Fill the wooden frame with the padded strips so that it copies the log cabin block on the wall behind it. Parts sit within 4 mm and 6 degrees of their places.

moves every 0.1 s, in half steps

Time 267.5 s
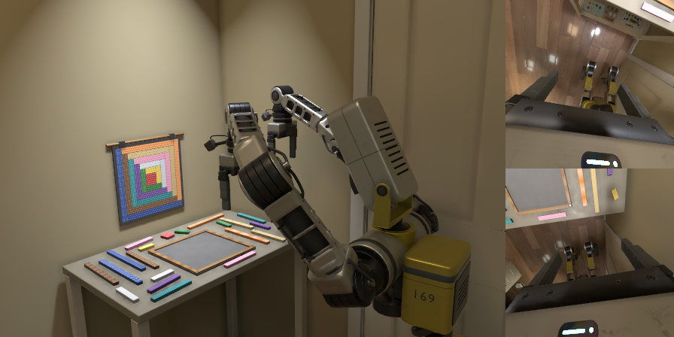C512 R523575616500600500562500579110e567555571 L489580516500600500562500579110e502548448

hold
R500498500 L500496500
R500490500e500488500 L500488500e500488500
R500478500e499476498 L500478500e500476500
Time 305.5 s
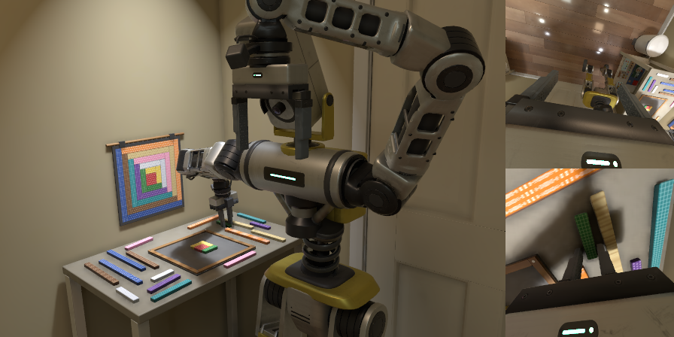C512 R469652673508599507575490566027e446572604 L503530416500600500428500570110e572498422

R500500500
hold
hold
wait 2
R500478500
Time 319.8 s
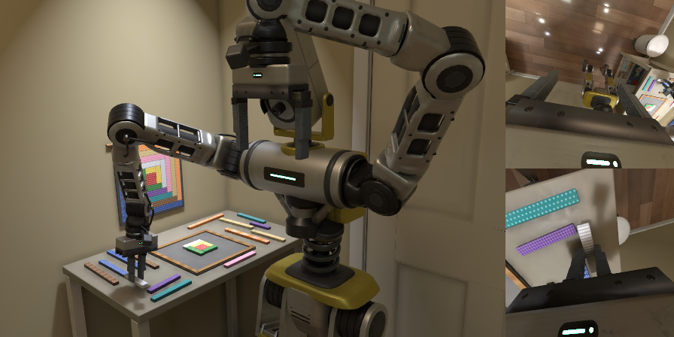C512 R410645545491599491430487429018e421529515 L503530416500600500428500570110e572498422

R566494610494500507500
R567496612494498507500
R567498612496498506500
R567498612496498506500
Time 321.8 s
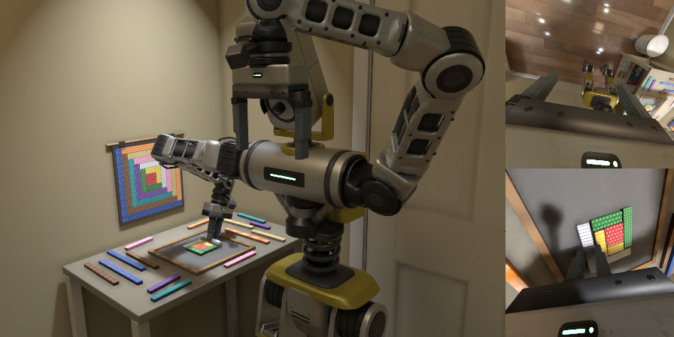C512 R458649625477594476435467432018e430559593 L503530416500600500428500570110e572498422

R493512494
R494506496
R497504499500500500510
R500502500500500500506
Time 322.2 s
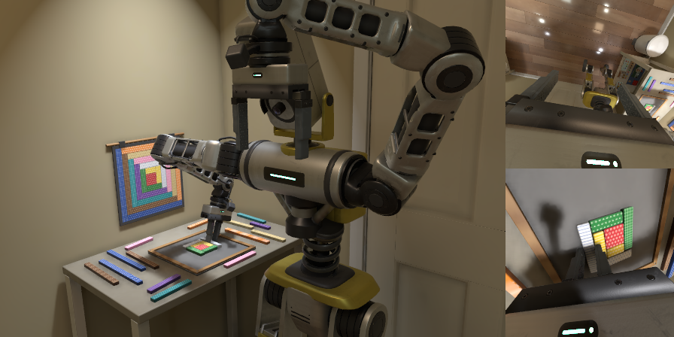C512 R457650624477594476435467432020e430559592 L503530416500600500428500570110e572498422

hold
hold
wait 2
R500480500
R503462503500500500505
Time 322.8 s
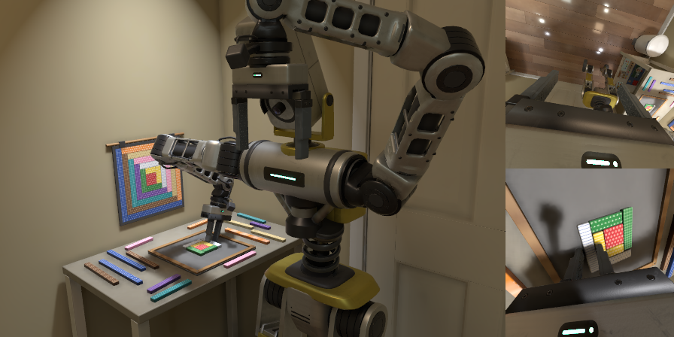C512 R457649624477594476435467432024e429558592 L503530416500600500428500570110e572498422

R521468522503500497500
R544482545506500493500
R571492572511500490500
R591498590515498488500
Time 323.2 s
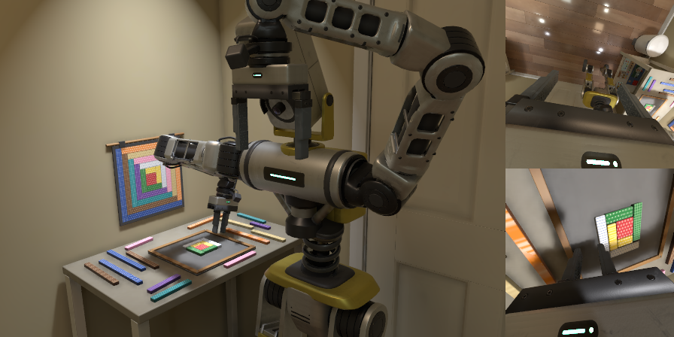C512 R466644633482596480433473430029e433560596 L503530416500600500428500570110e572498422

R597502596516498486500
R598504598516500486500
R598508598516500486500
R597510596516498486500
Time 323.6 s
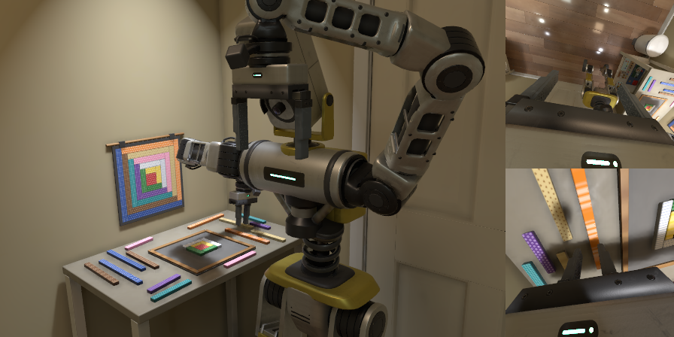C512 R487645655492599491432488427029e449564607 L503530416500600500428500570110e572498422

R584514584515498488500
R567516567511500490500
R539514541508500493500
R516508520
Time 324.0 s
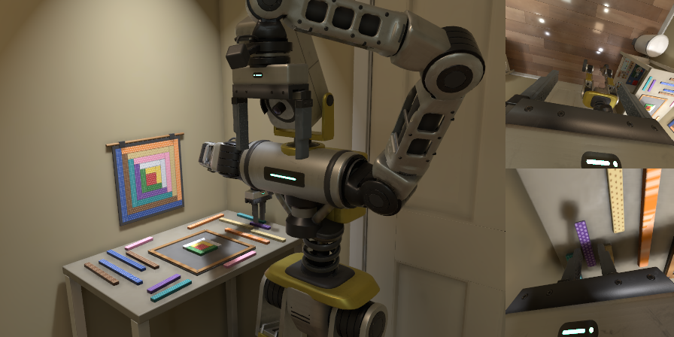C512 R502648669500600499432499426029e464569613 L504530416500600500428500570110e572498422

hold
hold
hold
R500512500
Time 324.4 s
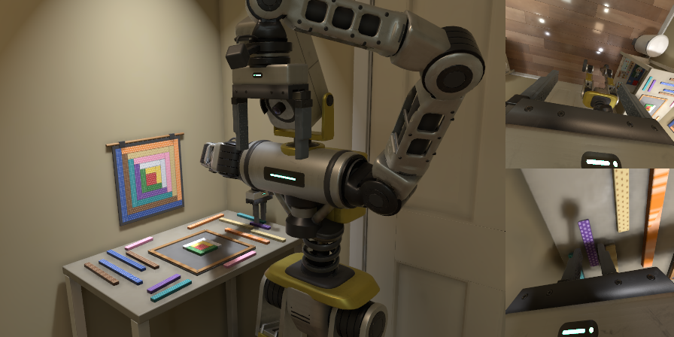C512 R502648670500600500432500426029e465569613 L503530416500600500428500570110e572498422

R499524503
R501522502500502500500
R501512502
hold
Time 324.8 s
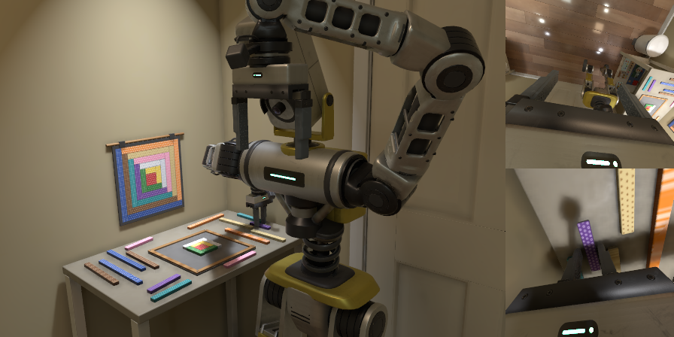C512 R503652670500600500432500427029e467571613 L503530416500600500428500570110e572498422

R498502501
R500500500500500500470
R500500500
hold
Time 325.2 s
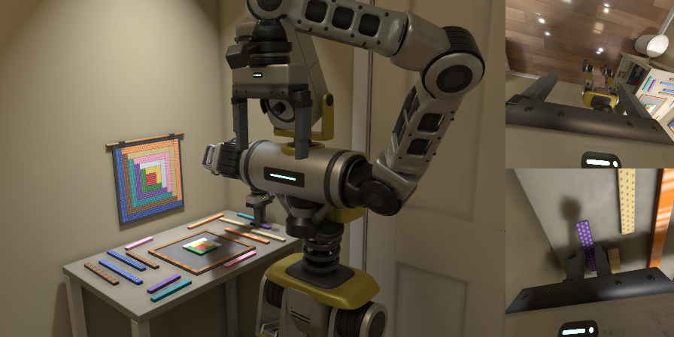C512 R502652670500600500432500427018e467571613 L503530416500600500428500570110e572498422

hold
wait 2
R500478500e494482502
R497460497500496500500
R484464474504482499500
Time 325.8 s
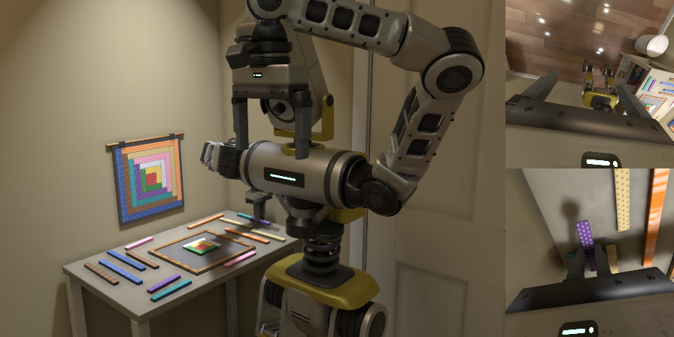C512 R502648670500600500433500426018e465568613 L504530416500600500428500570110e572498422

R470480447506464498500
R453488424507446495500
R442490406508434493500
R437494393511426494500
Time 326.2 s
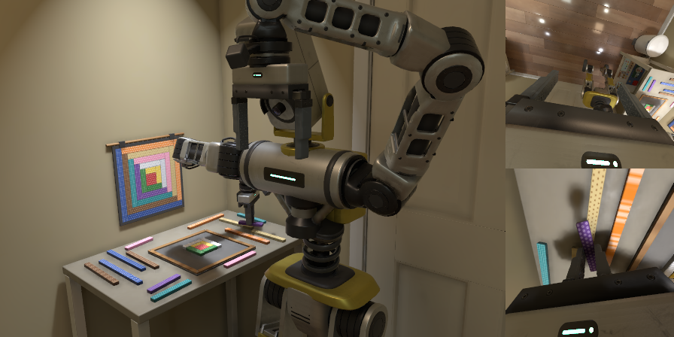C512 R493644655502600507464507407018e444563604 L503530416500600500428500570110e572498422

R433496388511422496500
R431498387511422500500
R430500385511422502500
R430502385511420502500
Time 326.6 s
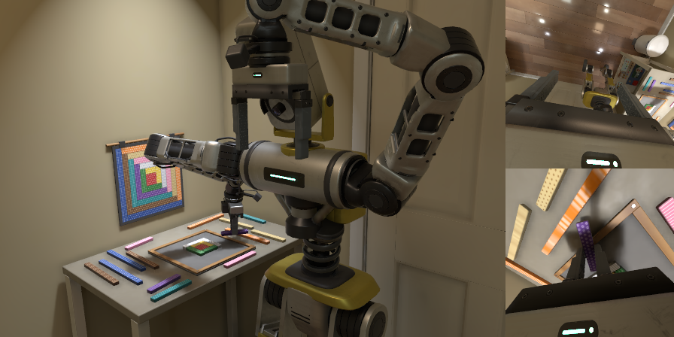C512 R476644628495598517528518406018e425557587 L503530416500600500428500570110e572498422

R429504388510422505500
R435508398508430505500
R445510414507442506500e474488452
R465508445503462503500
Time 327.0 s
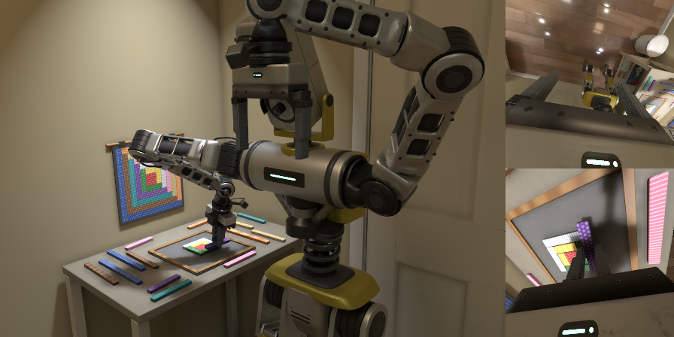C512 R463645607482597518567526430018e418552574 L503530416500600500428500570110e572498422

R484506474503482501500
hold
R499502498
hold
hold
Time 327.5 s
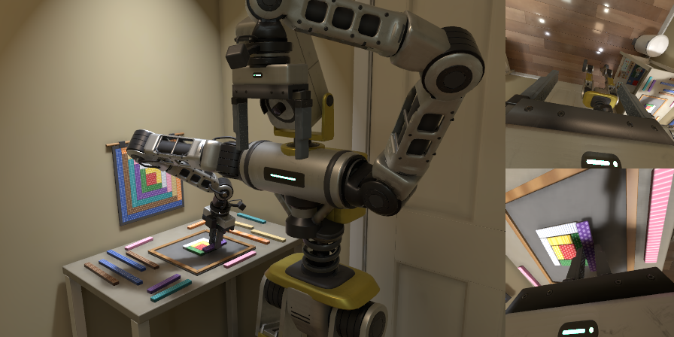C512 R462646605481596518570526433018e417552573 L503530416500600500428500570110e572498422

R500512500
R498524501
R497522503
R494514507
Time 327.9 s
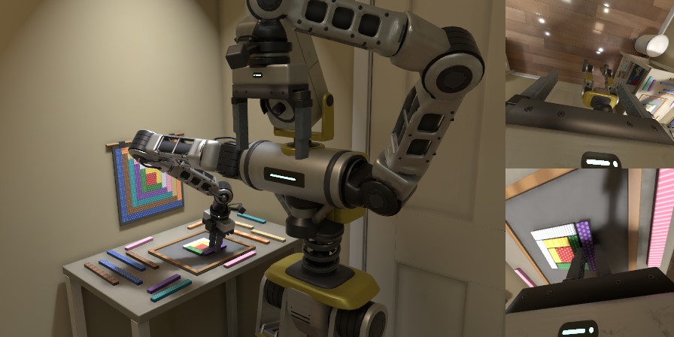C512 R461649605481597518570526433018e418553575 L503530416500600500428500570110e572498422

hold
R499502503498500501510
R500500500500500500506
R500500500500500500500
